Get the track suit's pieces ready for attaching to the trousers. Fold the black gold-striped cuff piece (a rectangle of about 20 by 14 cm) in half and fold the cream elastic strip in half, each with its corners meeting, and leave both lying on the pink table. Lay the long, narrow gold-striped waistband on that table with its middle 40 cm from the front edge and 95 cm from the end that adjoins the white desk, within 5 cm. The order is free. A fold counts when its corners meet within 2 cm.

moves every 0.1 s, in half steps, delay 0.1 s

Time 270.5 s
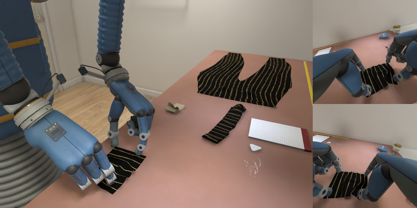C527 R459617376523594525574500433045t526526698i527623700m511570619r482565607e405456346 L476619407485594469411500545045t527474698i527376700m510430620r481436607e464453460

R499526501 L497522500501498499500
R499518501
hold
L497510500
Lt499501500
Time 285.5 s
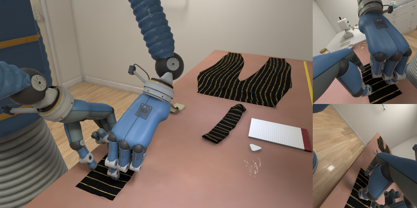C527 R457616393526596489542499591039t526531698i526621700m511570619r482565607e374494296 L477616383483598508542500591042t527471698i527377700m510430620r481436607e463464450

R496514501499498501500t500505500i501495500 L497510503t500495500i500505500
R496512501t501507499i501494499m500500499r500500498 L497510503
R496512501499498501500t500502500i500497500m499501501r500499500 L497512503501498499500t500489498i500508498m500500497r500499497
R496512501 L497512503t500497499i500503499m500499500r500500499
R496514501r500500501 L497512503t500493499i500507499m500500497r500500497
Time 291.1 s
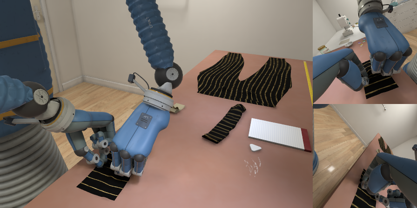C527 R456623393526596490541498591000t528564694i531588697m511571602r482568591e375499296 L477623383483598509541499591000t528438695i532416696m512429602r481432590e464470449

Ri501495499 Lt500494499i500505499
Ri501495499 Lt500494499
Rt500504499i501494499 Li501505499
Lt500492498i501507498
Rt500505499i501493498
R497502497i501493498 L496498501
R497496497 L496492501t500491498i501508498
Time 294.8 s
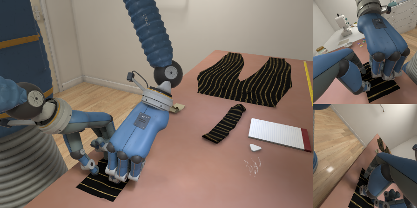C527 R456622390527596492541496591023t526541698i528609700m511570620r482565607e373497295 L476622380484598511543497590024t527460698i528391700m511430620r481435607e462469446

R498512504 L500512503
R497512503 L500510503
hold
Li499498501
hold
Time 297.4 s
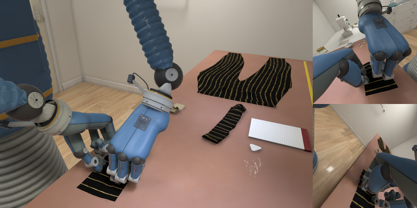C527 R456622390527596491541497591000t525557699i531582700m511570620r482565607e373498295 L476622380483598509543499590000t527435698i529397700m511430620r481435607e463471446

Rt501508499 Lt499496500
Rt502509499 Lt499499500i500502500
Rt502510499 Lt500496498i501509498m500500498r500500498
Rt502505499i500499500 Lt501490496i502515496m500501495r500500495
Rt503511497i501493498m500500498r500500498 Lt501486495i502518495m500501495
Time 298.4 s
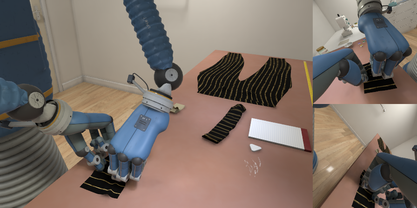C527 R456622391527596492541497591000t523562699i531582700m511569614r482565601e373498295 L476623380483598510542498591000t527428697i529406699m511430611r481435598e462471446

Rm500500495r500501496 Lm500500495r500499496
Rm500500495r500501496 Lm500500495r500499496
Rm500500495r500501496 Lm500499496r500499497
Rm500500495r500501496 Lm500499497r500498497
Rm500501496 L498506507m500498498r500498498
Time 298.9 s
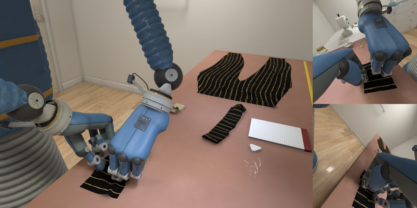C527 R456622391527596492541496591000t523563699i531581700m511569605r482566593e373498295 L476623380483598510542498591000t527428697i529406699m511429603r481433591e462471446

R499502501m500502497r500502498 L498500507
R499496501m500502498r500502498 L498494507
R499488501m500502499 L498486507
R497482503 L497480506
R497476503t505518495i502485495 L497474503e499494501
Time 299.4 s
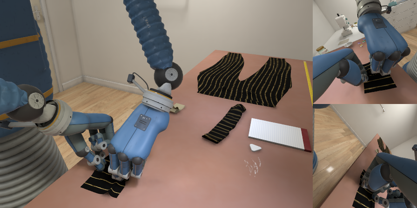C527 R457622390527596492541496591000t523563699i531581700m511572601r482569590e373498295 L477623380484598510542498590000t527428697i529406699m511428601r481431590e462470446

R496472504t504513496i501490496 L497470503
R496474504t504512497i501492497 L497472503
R497476506 L498474504
R497482503i501493498
Rt505516495i502491497 L500488503
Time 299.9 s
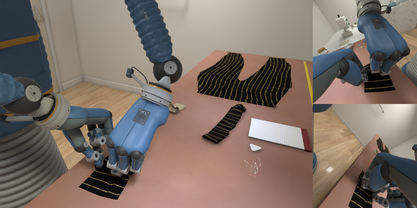C527 R456618390527596492541496591000t523561699i531579699m511572601r482569590e372494294 L476618381484598510543497590000t527428697i529406699m511428601r481431590e461466447

Rt505518495i502490497
Rt504504499i500502500m500500501r500500501
Ri499503500m500498508r500498507
Rm500498512r500497510
Rt503505499m500498512r500497511
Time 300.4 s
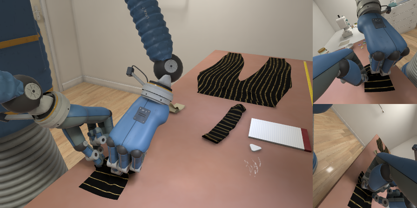C527 R456617390527596492541496591000t523561699i532581700m511572603r482568592e372493294 L476617380484598511543497590000t527428697i529406699m511428601r481431590e461465447

Rt503504499i499504501m500500509r500498508
Rm500500506r500499505
R500500506i500504501r500500503
Ri500504501m500500502r500500502
Rt503503499
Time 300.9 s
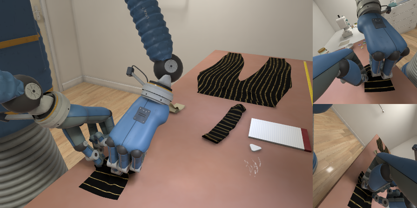C527 R456617390527596492541496591000t523561699i531582700m511570618r482565605e372493294 L476617380484598511543497590000t527428697i529406699m511428601r481431590e461465447

hold
hold
Ri499504501
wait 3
Rt502503499i500503500
hold
hold
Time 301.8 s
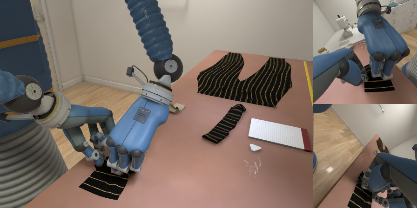C527 R457617390527596492541496591000t524561698i531582700m511570619r482564606e372493294 L476617380484598511543497590000t527428697i529406699m511428601r481431590e461465447

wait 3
Rt502503499i500505501
hold
hold
Rm500500499
Rr500500499
hold
hold
Rm500500499
hold
Rt501503499
hold
hold
Rr500500499
Rm500500499
hold
Rr500500499
Ri500506501
Ri500506501
Ri500506501
Rt501503499
Ri499506501m500500499
Ri499506501
Ri499506501r500501499
Rt501504499m500500499
Ri500506501
Ri500506501m500500499r500500499
Ri500506501
Ri499506501
Rt501503499i499506501
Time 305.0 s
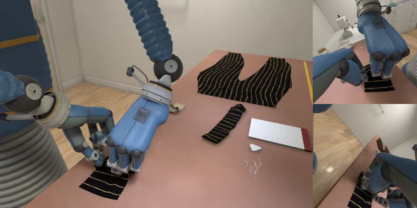C527 R457617390527596492541496591000t524560698i533581700m511570614r482565602e372493294 L476617380484598511543497590000t527428697i529406699m511428601r481431590e461465447

hold
Ri500506501
Ri500506501m500500499
Ri500506501r500500499
Ri500506501m500500499
Ri499506501m500500499r500500499
Ri499506501r500500499
Ri499506501
Ri500506501
Ri500506501
Rt501503498i500508501
R496496504501500501500t501500499i499509501 L500498503500498503500
R497494503500500503500t501490500i499519503m500500503r500500503 L501500501503498509500
R497494503501500504500t501479500i497528501m500500506r500499505 L504502502506498516500
R499494501501500507500t500480500i496527500r500499506 L507506499509500524500
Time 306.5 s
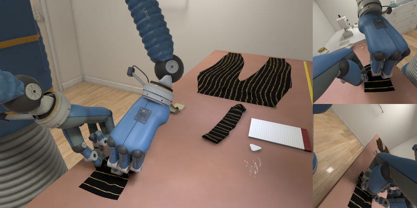C527 R456617390526596492541496591000t525555697i532589702m511570615r482565602e372492295 L477617380482598511542498591000t527428697i529406699m511428601r481431590e461466447

R497496503503500509500t500488500i497515497 L507508499510500532500
R499496501502500511500 L510510499511498536500
R495500510504498513500t501500500e584380591 L507508502510498532500
R495500510504498513500i499500500e608350631 L504506504509498522500
R503498500502500511500t501502501e617336664 L501502504507500513500
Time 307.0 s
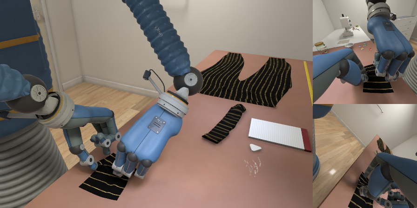C527 R456617391521598495540496592025t525539697i529611700m511570619r482564607e378483299 L477619380463591517542500591000t527428697i529406699m511428601r481431590e463482445

R506496492500504511500i499500500 L498500504504500507500
R508494488500504511500 L499498501503498506500
R503498494501502516500
R502498496501500518500t500501500
R500500497501500518500
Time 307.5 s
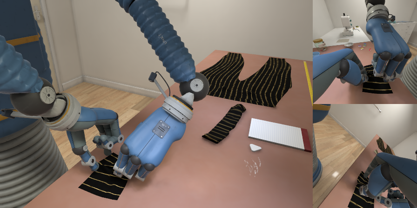C527 R457617390514599498541496591024t526541698i528611700m511570619r482564607e394459323 L477619380457588520542500591000t527428697i529406699m511428601r481431590e464489445

R499502499499500517500 L499496501
R497506500498500513500
R499508501500500508500
R499510501500500506500
R497510500
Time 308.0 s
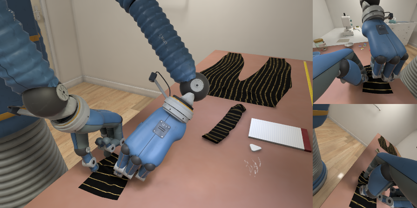C527 R457617389505600500541498591023t526541698i528611700m511570619r482564607e402453342 L477619380457588519541500591000t527428697i529406699m511428601r481431590e464490445

R497508500500500503500
hold
hold
hold
hold
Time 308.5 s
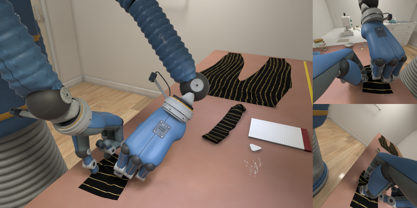C527 R457619389503600500541499591023t526541698i528611700m511570619r482564607e404454345 L477619380457588519541500591000t527428697i529406699m511428601r481431590e464489445

hold
hold
hold
R499496499 L496496501
hold
hold
R497498500
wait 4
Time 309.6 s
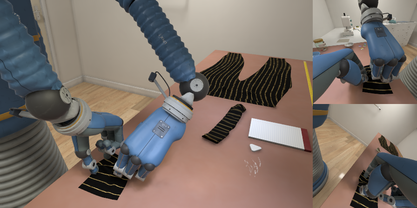C527 R457619389503600500541499591023t526541698i528611700m511570619r482564607e404454345 L477619380457588519541500591000t527428697i529406699m511428601r481431590e464489445

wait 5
R497504500
R496512498500500503500
R494518497
R496520498
R497518500
R499516501
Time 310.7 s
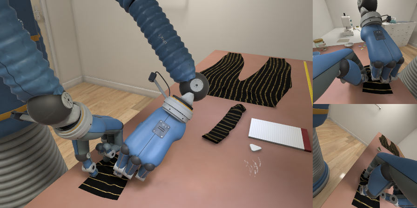C527 R457622388501600500541499591023t526541698i528611700m511570619r482564607e405456345 L477619380457588519541500591000t527428697i529406699m511428601r481431590e464489445

Ri500499500
R497510500
Rt500501500i499498500
hold
Ri499497499
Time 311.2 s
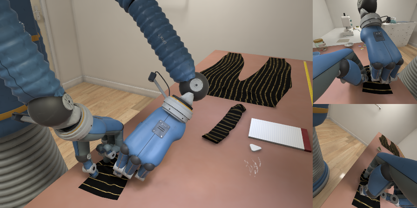C527 R457622388501600500541499591023t526541698i528610700m511570619r482564607e406457346 L477619380457588519541500591000t527428697i529406699m511428601r481431590e464489445

Ri500497499
Rt501502499i500497499
R496510501t500504500i500495500
Rt500505500
hold
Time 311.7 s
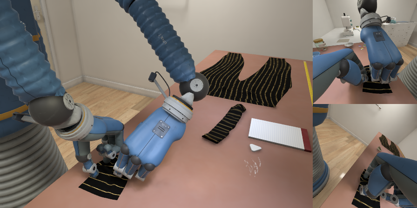C527 R457623388501600500541500591021t527542698i528607700m511570619r482564607e406457346 L477619380457588519541500591000t527428697i529406699m511428601r481431590e464490445

Rt500506500i501494500
Ri501493500
Rt500506500
Rt500506499i501492499
Rt500506499i501491499
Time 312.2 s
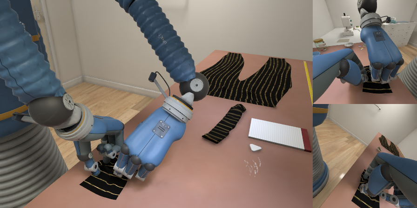C527 R457622389502600501541499591014t527547699i528604701m511570619r482564607e406457345 L477619380457588519541500591000t527428697i529406699m511428601r481431590e464490445

Ri501492499
Rt500503500i501492499
R492510497497500500500t500503500i501492499
Ri501492499
Rt500504500i501492499
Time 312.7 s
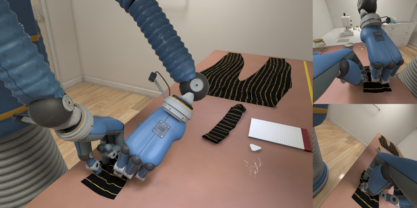C527 R457622389502600501541498591005t527553698i529598701m511570619r482564607e405457344 L477619380457588519541500591000t527428697i529406699m511428601r481431590e464489445

Ri501492499
Rt500503500i501492499
Rt499504500i501491499
Ri501491499
R492512494t500504500i502490499
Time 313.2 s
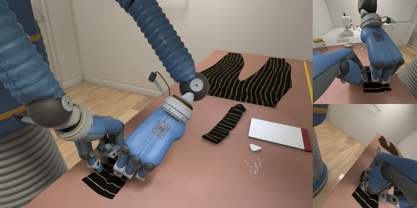C527 R457622389503600502541497591000t526559698i529593702m511570619r482564607e405457344 L477619380457588519541500591000t527428697i529406699m511428601r481431590e464489445

Rt500504500i501489498
Rt500504500i502489497
Rt500504500
Rt500504500i501495499
Rt500502499i501493498r500500499
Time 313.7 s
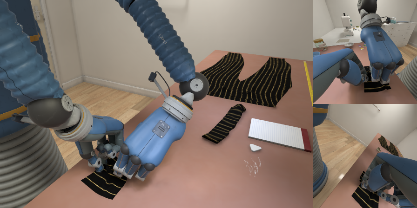C527 R457622389502600501542498591000t526563698i530588701m511570619r482564607e405457344 L477619380457588519541500591000t527428697i529406699m511428601r481431590e464489445

Rt501509497i502485496m500500497r500501496
Rt502515495i504479493m500499495r500500495
R493510495t502517494i504478492m500499495r500500495
Rm500500495r500500495
Rt502518494m500500495r500500495
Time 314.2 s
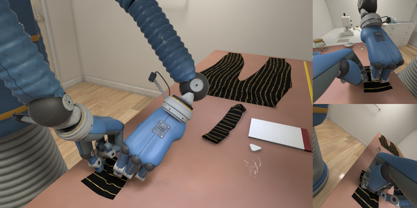C527 R457622389502600501541499591000t526563698i531585701m511569614r482565601e405457345 L477619380457588519541500591000t527428697i529406699m511428601r481431590e464490445

Rm500500495r500501495
Ri503481493m500500495r500501496
Rm500500495r500501496
Rm500500495r500501496
Rm500501496r500501497
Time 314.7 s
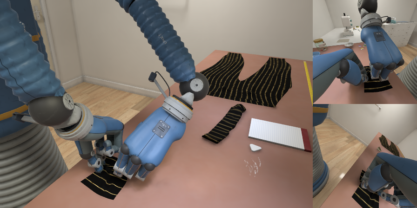C527 R457623389502600500541499591000t526562698i532583700m511570606r482566594e406457345 L477619380457588519541500591000t527428697i529406699m511428601r481431590e464490445

Rr500502498
Rm500502498r500502498
hold
hold
hold
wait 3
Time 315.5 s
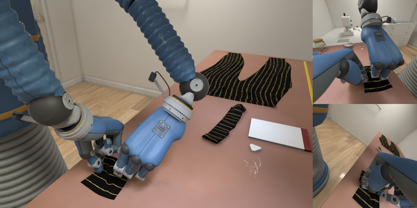C527 R457623389501600500541500591000t524561698i533580699m511572601r482568590e406457345 L477619380457588519541500591000t527428697i529406699m511428601r481431590e464490445

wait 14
R497500497 L497494500
R497492497 L499490501
R497484497 L499486501
R496474498i501486495 L499484501
R496466501t505521494 L497484500
R497464503 L497486500
R497466503 L499486501
